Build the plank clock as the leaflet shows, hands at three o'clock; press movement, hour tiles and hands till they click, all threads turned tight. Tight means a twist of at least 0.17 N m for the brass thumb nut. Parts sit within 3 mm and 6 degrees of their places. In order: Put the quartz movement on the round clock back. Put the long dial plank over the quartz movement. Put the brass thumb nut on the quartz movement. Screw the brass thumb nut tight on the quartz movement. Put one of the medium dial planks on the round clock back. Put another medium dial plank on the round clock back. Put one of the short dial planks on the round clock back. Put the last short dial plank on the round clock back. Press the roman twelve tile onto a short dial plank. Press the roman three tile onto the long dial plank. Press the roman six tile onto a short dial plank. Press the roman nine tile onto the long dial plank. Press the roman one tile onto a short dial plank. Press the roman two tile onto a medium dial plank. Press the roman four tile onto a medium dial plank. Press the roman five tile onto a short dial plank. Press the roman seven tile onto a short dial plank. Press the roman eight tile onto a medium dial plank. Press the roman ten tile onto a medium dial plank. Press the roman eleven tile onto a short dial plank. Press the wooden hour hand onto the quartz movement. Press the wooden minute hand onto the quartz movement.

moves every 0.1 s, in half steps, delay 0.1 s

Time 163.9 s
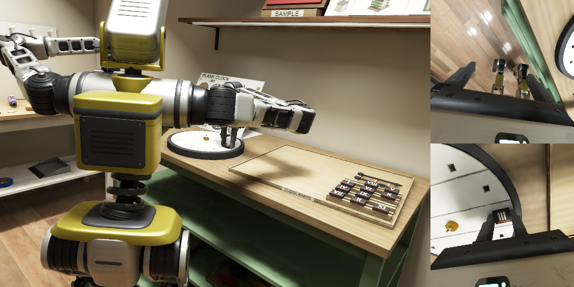C518 R522595534500600501573500432035e572552484 L413564525500600500600500500110e347519497

R500504500
R500502500
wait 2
R500500500
R500498500
R500496500
hold
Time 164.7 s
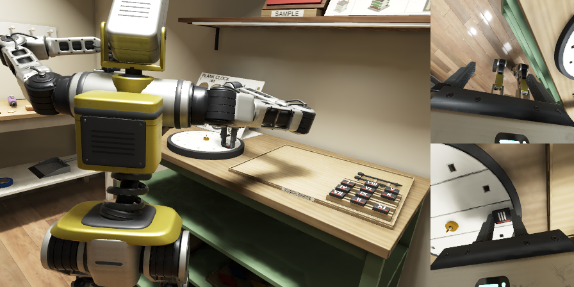C518 R522595534500600500573500432035e572552484 L413563525500600500600500500110e347519497

hold
R500496500500502502512
hold
R500498500498500500500
hold
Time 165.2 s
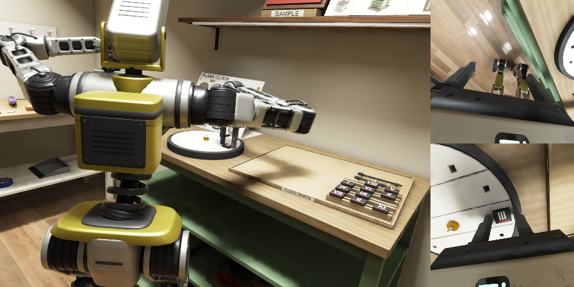C518 R522594534500600500573500431047e572552484 L413563525500600500600500500110e347519497

R500496500
R500482498
R510468490
R529460475
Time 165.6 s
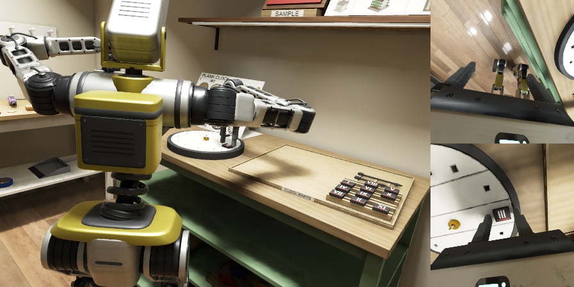C518 R523591534500600500573500431047e573551484 L413563525500600500600500500110e347519497

R553466458500498500500
R570482445
R580496436500498500500
R583500433
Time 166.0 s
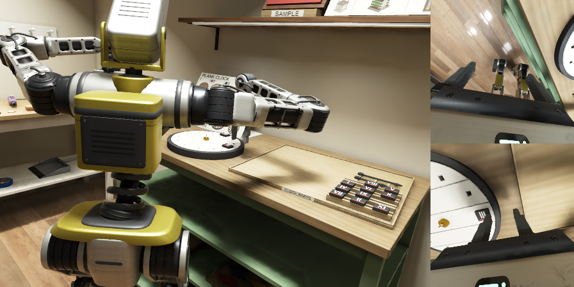C518 R537586523500600501573500432047e580546467 L413563525500600500600500500110e347519497

R585500433500498500500
R585500433498498500500
R583500433498498500500
R582500435
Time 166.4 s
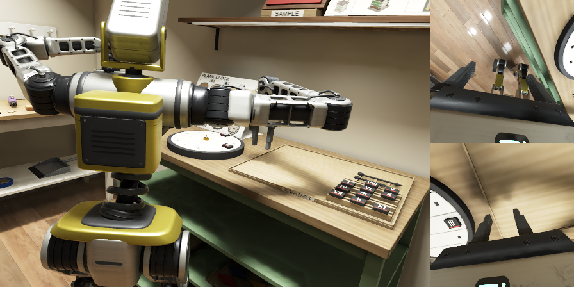C518 R555586508500600500574500433047e583537442 L413563525500600500600500500110e347519497

R584500435500498500500e483470403
R585500433
R585500433500498500500
R583500433
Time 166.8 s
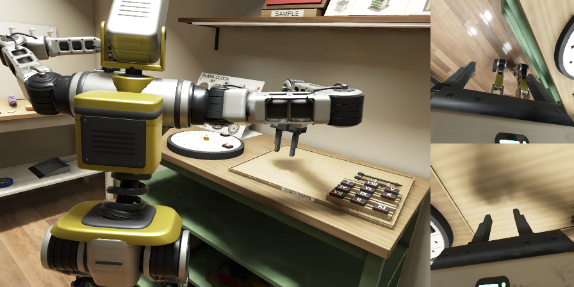C518 R573586494500600500575500434047e578531422 L413563525500600500600500500110e347519497

R583500433500498500500
R585500433
R584500435498498498500e476500455
R582500435498496498500
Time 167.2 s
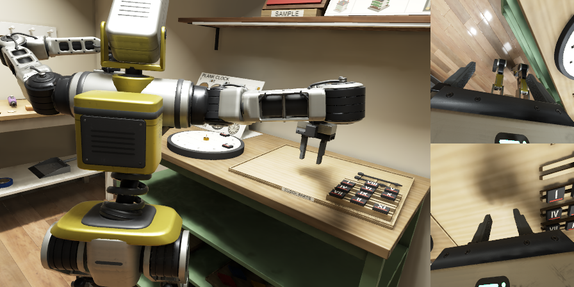C518 R591586480500600500576500435047e572528410 L413563525500600500600500500110e347519497

R583500433
R585500433500498500500
R582500435
R579500438
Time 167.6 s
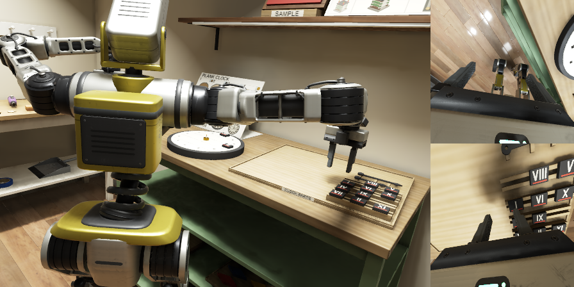C518 R609586465499600500577501437047e569528405 L413563525500600500600500500110e347519497

R570500445498498498500e500508498
R556502454
R539506469500498500500
R522512484
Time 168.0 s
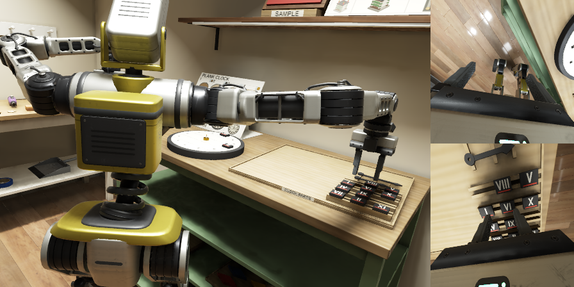C518 R622587455499600500578501438047e570529405 L413563525500600500600500500110e347519497

R509512496
R502506498
R500502500
hold
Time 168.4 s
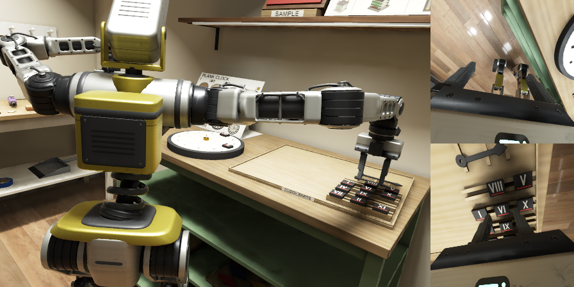C518 R623589455500600500578500438047e570529406 L413563525500600500600500500110e347519497

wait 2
R500508500
R500516500
R500526502
R500530502
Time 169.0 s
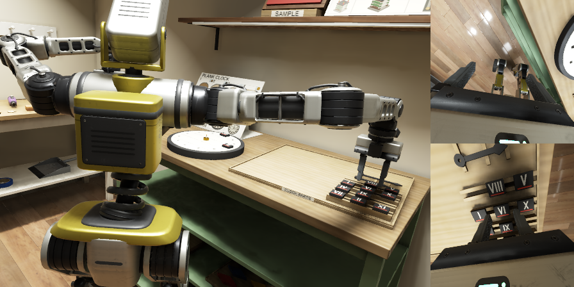C518 R623591455500600500578500438047e570530406 L413563525500600500600500500110e347519497

R500526500
R500516500
R500508500
hold
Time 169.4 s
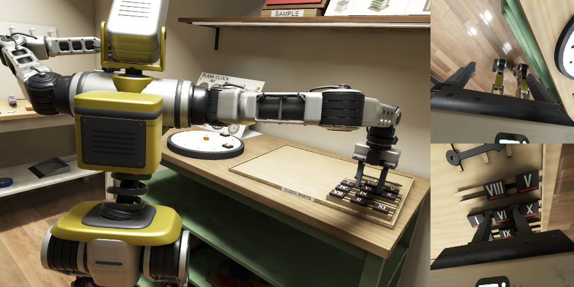C518 R622596455500600500578500438047e570531406 L413563525500600500600500500110e347519497

hold
R500500500500500500460
R500500500500500500460
R500500500500500500465
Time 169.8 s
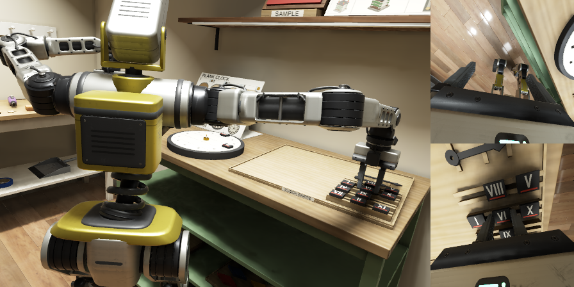C518 R622596455500600500578500438035e570531406 L413563525500600500600500500110e347519497

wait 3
R500486500
R498468502
R489444506e495490495
R475430513e491484492
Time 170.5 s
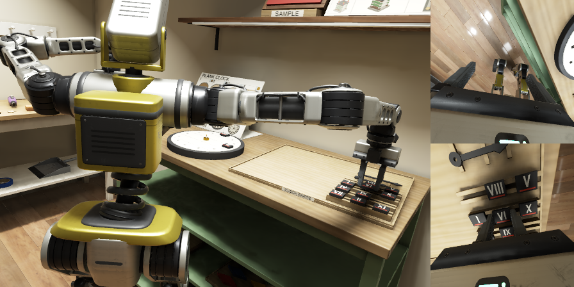C518 R622591455500600500578500438035e570529406 L413563525500600500600500500110e347519497

R448444528e488486487
R420470543500502500500e488488487
R406490553e490490490
R402498554e496496497
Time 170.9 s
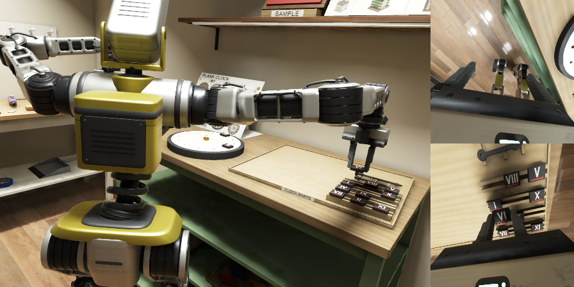C518 R607581464501600500578499437035e567526403 L413564525500600500600500500110e347519497

R402500554500502502500e503498505
R404502554e508500510
R402502554
R401502556
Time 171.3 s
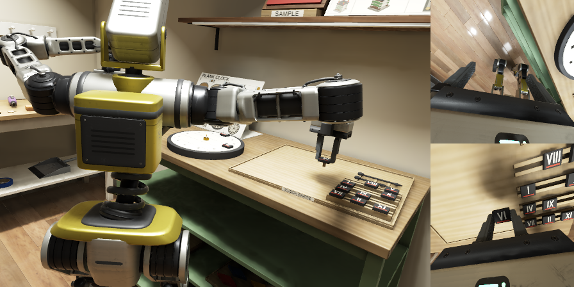C518 R586581475501600500577499436035e569526405 L413563525500600500600500500110e347519497

R402500554502502502500
R404500554e530510547
R404500554500502500500e537516562
R404502554500502500500
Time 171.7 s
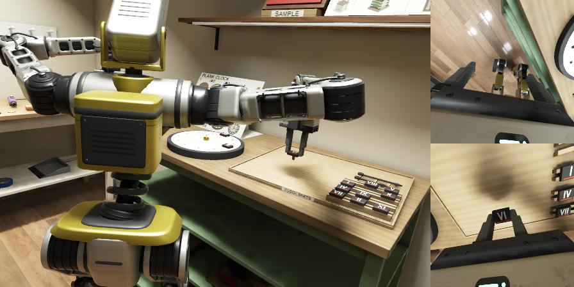C518 R565581487501600500576499435035e575527415 L413563525500600500600500500110e347519497

R402502554
R402500554500502502500
R404500554
R404502554500502502500
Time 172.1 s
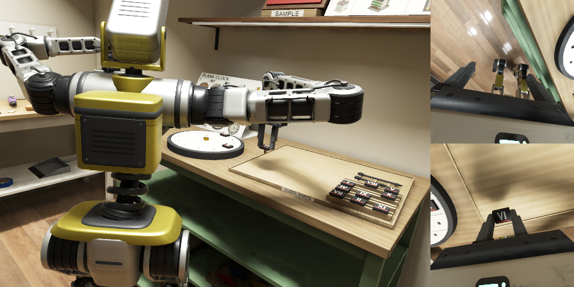C518 R546581497501600500576499435035e582534438 L413563525500600500600500500110e347519497

R404502554
R404500554502502500500
R402500554502502500500e465556646
R402500554500502500500e453532635
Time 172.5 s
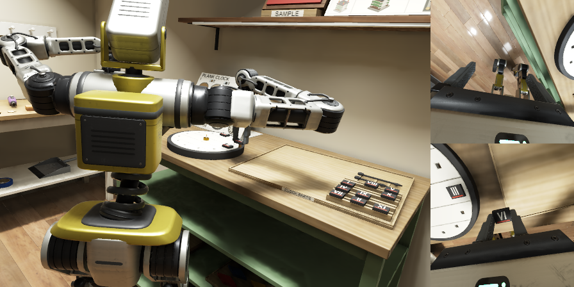C518 R526581508500600500575500434035e579548470 L413563525500600500600500500110e347519497

R402500554500502500500e443502623
R402500554500502502500e440484606
R402500554e434468595
R404500552e430462584
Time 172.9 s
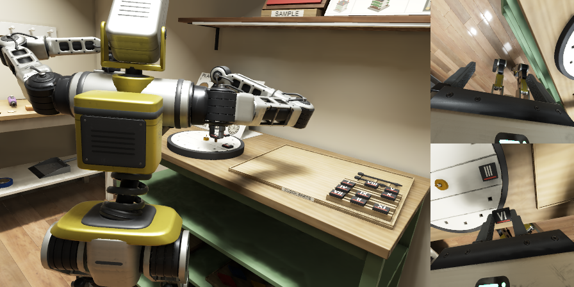C518 R504581520500600499574499432035e566546495 L413564525500600500600500500110e347519498

R406500551502502500500e428462575
R411504550e426474563
R429518539
R452530527
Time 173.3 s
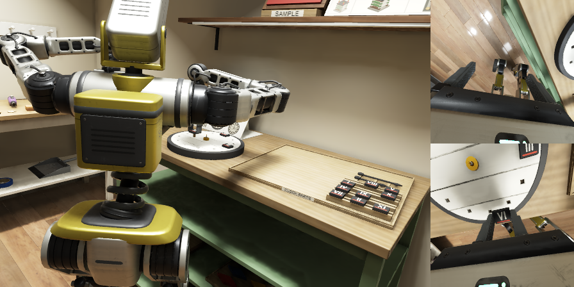C518 R485582530501600500573499432035e550540509 L413563525500600500600500500110e347519498

R477532514
R491524504
R498514502
hold
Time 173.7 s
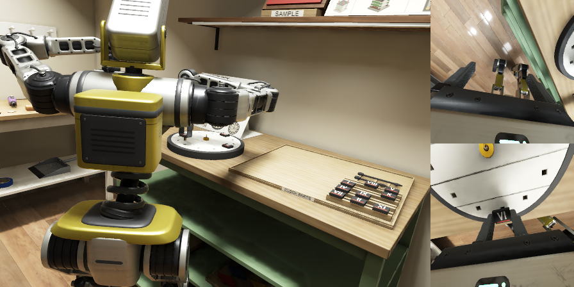C518 R480588533500600500573500432035e548543510 L413563525500600500600500500110e347519498

hold
hold
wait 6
R502510498500502500500
R502520498
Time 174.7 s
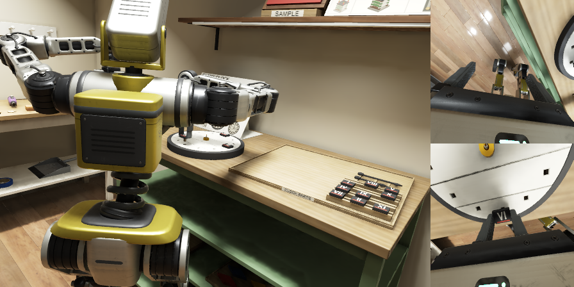C518 R480589533500600500573500431035e548543510 L413563525500600500600500500110e347519498

R502526500
R500528500
R500530500
R500530500
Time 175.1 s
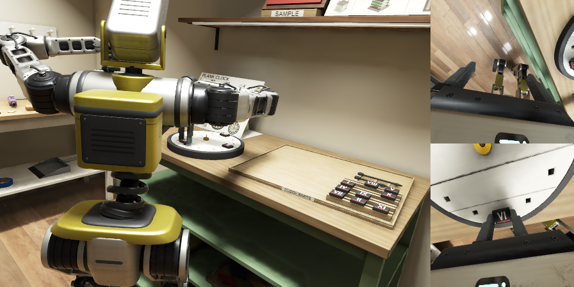C518 R480595533500600500573500431035e548546510 L413563525500600500600500500110e347519498

R500528500
R502530500
hold
hold
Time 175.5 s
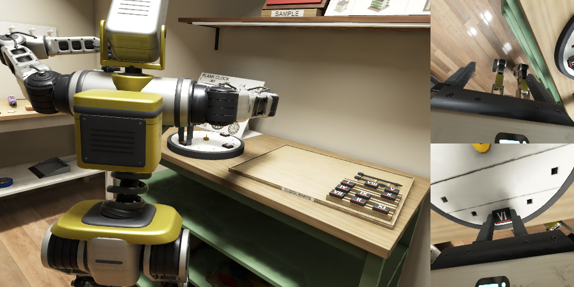C518 R480595533500600501573501431035e548547509 L413563524500600500600500500110e347519498

R502522500
R502514500
R500508500
R500504500
R500502500
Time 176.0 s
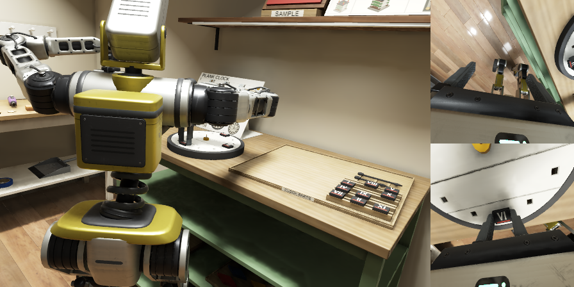C518 R480595533500600501573500431035e548547509 L413564525500600500600500500110e347519498

hold
hold
R500500500
R500498500
R500496500
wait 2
R500496500498500500512
hold
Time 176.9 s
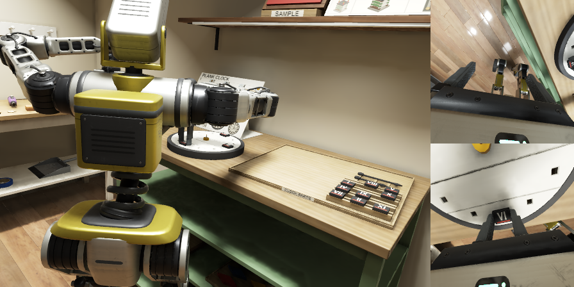C518 R480595533500600500573500431036e548547509 L413563525500600500600500500110e347519498

hold
R500502500500500500500
R500494500
R500480500
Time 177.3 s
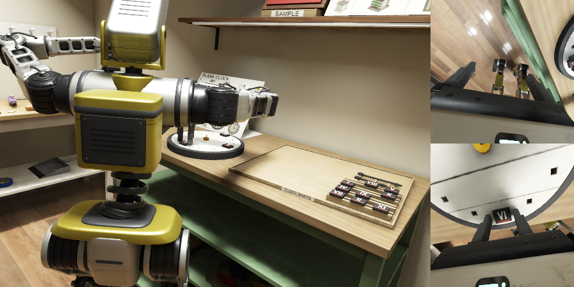C518 R480594533500600500573500431047e548546510 L413563525500600500600500500110e347519498

R514466493
R539460477
R569468463
R587484454500498500500
